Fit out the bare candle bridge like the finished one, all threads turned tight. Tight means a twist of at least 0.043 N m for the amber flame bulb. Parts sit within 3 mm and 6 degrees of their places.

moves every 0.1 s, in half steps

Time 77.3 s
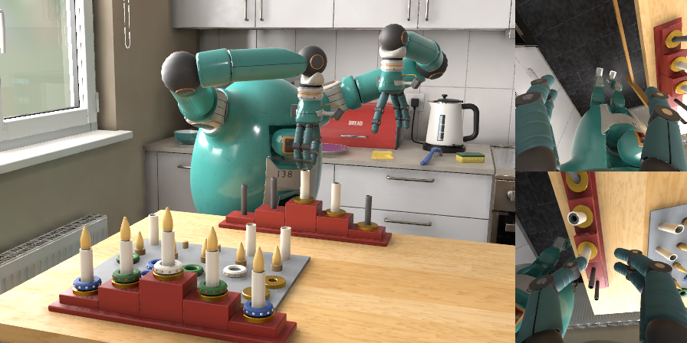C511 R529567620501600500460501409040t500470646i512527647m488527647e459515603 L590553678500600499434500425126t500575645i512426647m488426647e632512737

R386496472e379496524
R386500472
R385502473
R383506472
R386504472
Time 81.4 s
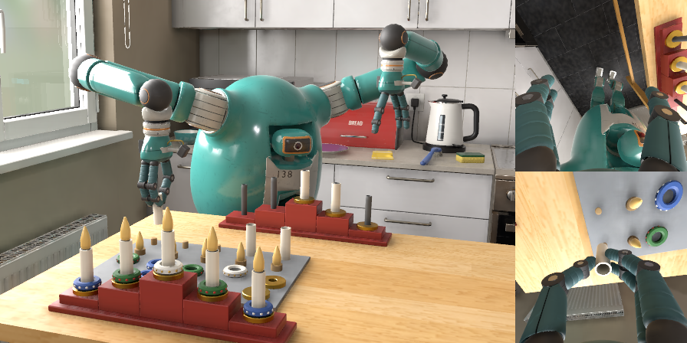C511 R446584599501600500460500409012t500485646i512514647m488516647e393518651 L590553678501600499434500425126t500575645i512426647m488426647e632512737

R588446513
R605452517
R614462518
R617470518
R618476519
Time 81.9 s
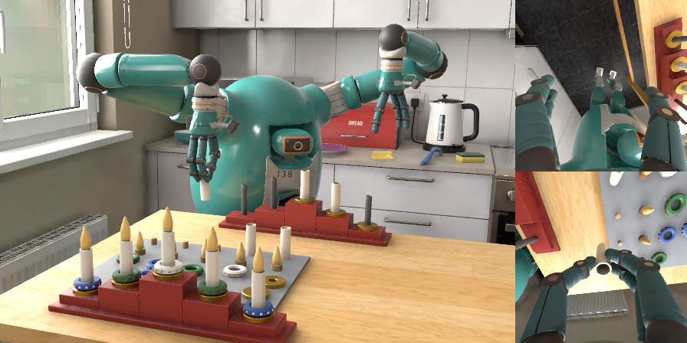C511 R475572603500600500460500408012t500485646i512514647m488516647e405517631 L590553678501600499434500425126t500575645i512426647m488426647e632512737

R618480519
R618484519e596496422
R618488519e607490431
R621490519e617488441
R621492519
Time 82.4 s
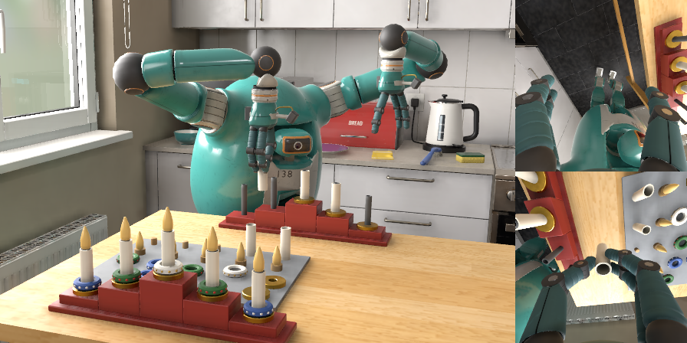C511 R505568608500600500460500409012t500485646i512514647m488516647e434516609 L590553678501600499434500425126t500575645i512426647m488426647e632512737

R621492519
R620496520
R621496519
R621498519
R620500520e620496507
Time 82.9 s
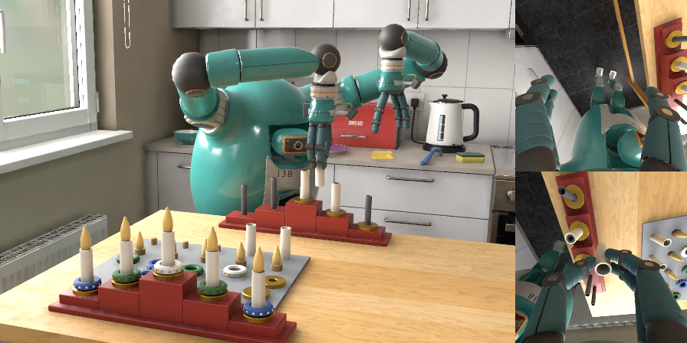C511 R542566614500600500460500409012t500485646i512514647m488516647e468516603 L590553678501600499434500425126t500575645i512426647m488426647e632512737

R618500519e615496517
R607506518e604502521
R588518516
R556522509
R526526502
